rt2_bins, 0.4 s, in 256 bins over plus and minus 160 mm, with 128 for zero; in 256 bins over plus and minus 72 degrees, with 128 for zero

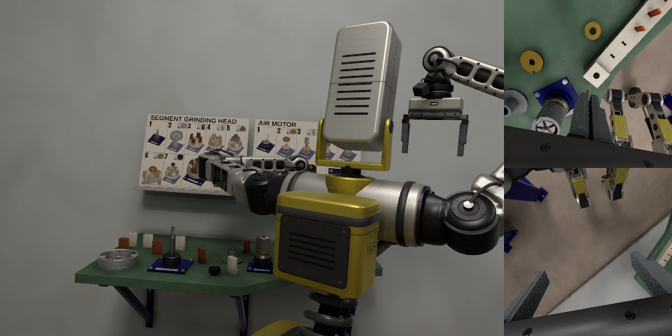R 255 -115 424, 0 0 -100, 0 100 0, 110. L 379 313 145, 1 0 -100, -13 -99 -1, 2. Base. Camera -714 -283 418, 81 58 -7, 58 -81 5

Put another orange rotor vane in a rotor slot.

0 128 128 128 128 128 128 0 88 158 147 128 128 63 255 128 128 128
